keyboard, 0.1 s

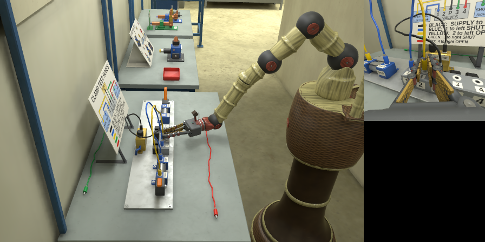R -60 941 1334, -93 6 -37, -37 -1 93, 14. Base. Camera 1880, 1 54 84, 100 -3 0

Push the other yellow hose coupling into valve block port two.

> f2 x14
